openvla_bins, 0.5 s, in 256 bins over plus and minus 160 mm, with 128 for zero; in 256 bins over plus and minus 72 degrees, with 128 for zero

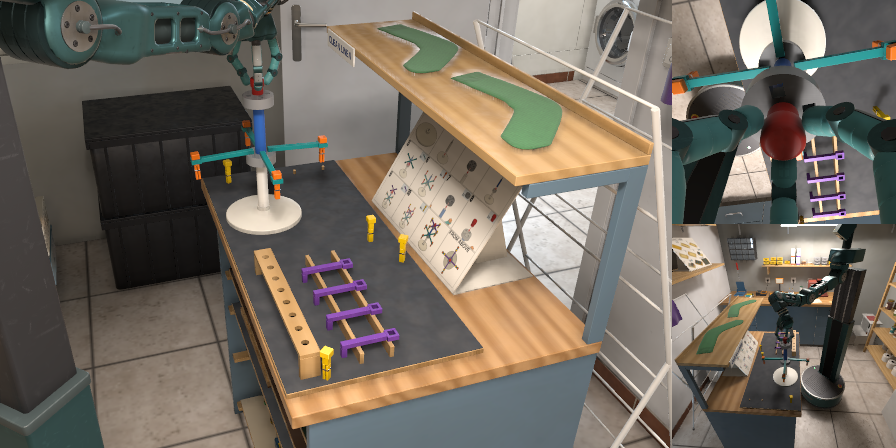R -169 -309 1483, 0 86 51, 94 18 -30, 29, tips 0 -24 152, 20 11 152, -19 11 152. Base. Camera 834, 1 -86 -51

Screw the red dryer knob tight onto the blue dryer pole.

128 128 128 128 163 149 18 128 134 127 119 123 125 137 124 125 128 128 128
